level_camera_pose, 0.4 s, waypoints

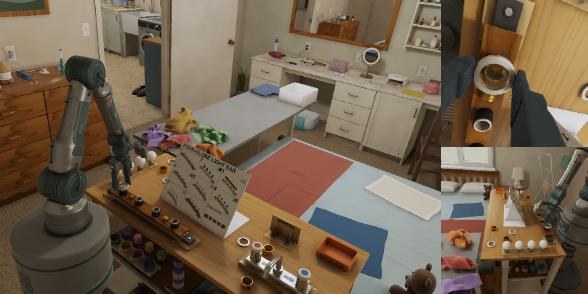R -376 965 1421, 8 99 10, 62 -13 78, 53. Base. Camera 1863, 3 46 89, 100 -7 0
R406741605508599510562487578053 B500500500

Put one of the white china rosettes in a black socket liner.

R406744605508599510562487578046
